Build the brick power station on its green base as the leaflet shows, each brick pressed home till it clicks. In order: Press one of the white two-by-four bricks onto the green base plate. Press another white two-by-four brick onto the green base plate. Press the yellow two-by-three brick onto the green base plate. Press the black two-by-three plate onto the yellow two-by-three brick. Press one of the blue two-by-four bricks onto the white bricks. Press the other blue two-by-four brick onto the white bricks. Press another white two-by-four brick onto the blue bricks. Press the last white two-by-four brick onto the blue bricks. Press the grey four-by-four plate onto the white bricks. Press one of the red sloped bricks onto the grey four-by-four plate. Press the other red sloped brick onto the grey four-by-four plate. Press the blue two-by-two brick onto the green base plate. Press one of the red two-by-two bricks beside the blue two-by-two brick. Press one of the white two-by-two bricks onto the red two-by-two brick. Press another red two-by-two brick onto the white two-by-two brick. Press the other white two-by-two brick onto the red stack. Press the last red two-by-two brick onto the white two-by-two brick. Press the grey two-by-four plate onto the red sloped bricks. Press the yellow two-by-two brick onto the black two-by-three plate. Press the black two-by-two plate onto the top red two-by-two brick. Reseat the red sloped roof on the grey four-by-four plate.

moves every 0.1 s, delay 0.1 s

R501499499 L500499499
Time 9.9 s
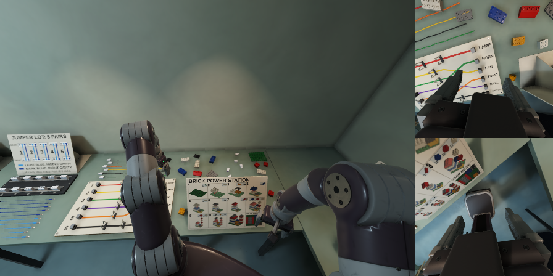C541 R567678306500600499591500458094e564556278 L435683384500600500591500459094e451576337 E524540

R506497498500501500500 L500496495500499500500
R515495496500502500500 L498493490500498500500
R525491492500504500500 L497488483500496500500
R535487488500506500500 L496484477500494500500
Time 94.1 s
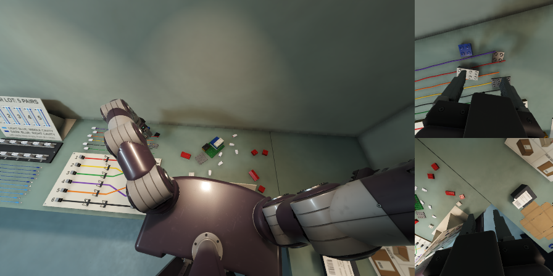C560 R619637271500600500574500433042e569535255 L396719383506599509588499453078e421611336 E512560

L477510503501498501500
L489509501
L496504500
L499501499501500500500
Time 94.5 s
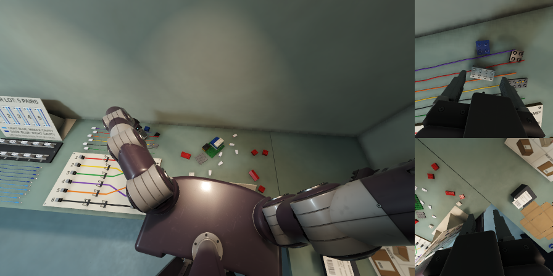C560 R619637271500600500574500433042e569535255 L387723384506599510589500455078e417623334 E512560

hold
hold
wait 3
L501498500
hold
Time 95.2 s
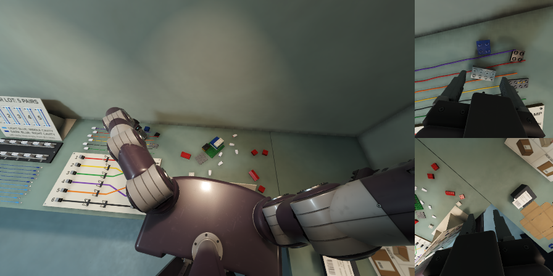C560 R619637271500600500574500433042e569535255 L387723384506599511589500455078e417623334 E512560

hold
hold
L500508498
L499516497500501500500
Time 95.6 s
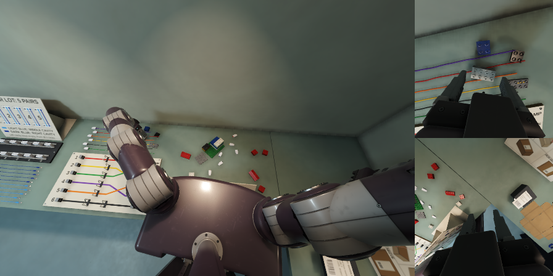C560 R619637271500600500574500433042e569535255 L387725384506599511589500455078e417625334 E512560

L499519497
L500517499
L500512499
L500507499
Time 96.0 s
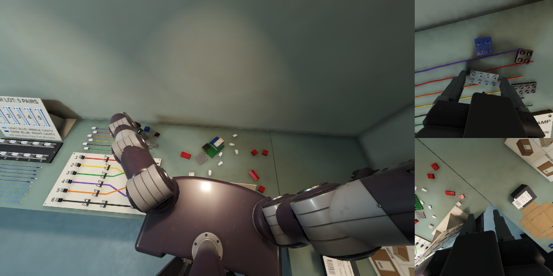C560 R619637271500600500574500433042e569535255 L387732383506599510589499454078e418635332 E512560

hold
L501500499
hold
hold
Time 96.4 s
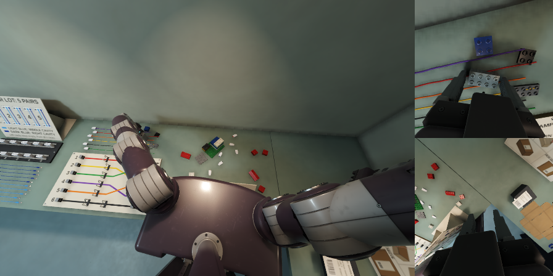C560 R619637271500600500574500433042e569535255 L387733383506599511589500454078e418636332 E512560

L500499500500500500460
L500499500500500500460
L501499499500500501460
L501499499500500500490
L501497499500501500490
